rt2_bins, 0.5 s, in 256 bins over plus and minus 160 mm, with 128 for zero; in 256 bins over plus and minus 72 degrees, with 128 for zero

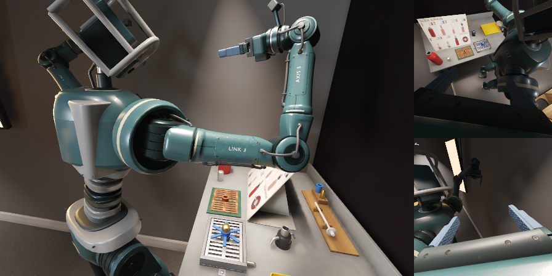R 347 -216 651, -6 99 -13, 96 9 27, 110. L 239 241 617, 1 -67 -74, -100 1 -2, 110. Base. Camera -198 -601 573, 71 63 -31, 67 -74 4

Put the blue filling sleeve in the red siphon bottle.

0 128 128 128 128 128 128 0 128 128 128 128 128 128 0 226 145 154
